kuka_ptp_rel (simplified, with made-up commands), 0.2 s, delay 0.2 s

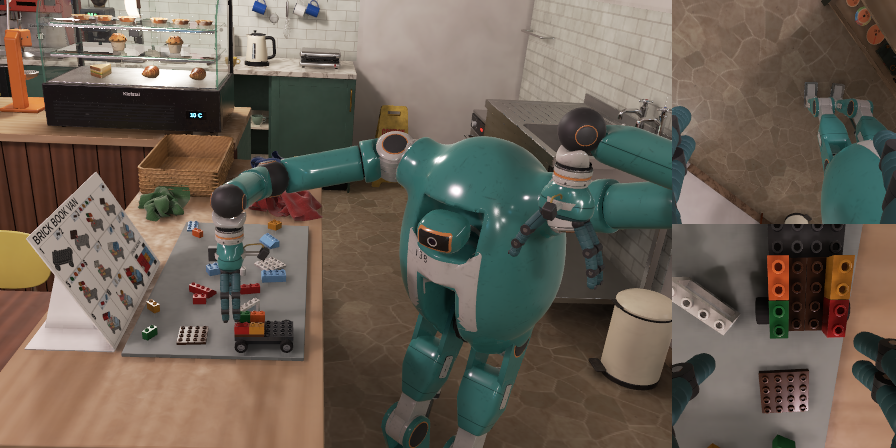R joints 68 55 -45 84 78 -99 -13, 528 -272 98, 1 4 -100, 63 77 4, 100, tips 0 -59 145, 12 57 146, -12 59 147. L joints 105 101 -59 124 -54 107 -36, 286 319 340, 0 0 -100, 0 -100 0, 126, tips 0 75 145, 12 -74 147, -12 -74 147. Torso joints 481. Base. Camera 1262 703 807, -68 -62 -39, -69 72 5

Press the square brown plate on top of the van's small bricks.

R: PTP_REL {A1 2.18, A2 -2.93, A3 -1.32, A4 -9.86, A5 -1.78, A6 1.60, A7 -6.15}
R: GRIP(72.6)
R: SET_thumb({thumb_x 0.0, thumb_y 5.4, thumb_z 0.2})
R: SET_index({index_x 0.0, index_y -7.5, index_z -7.5})
R: SET_middle({middle_x 0.0, middle_y -6.8, middle_z -4.4})
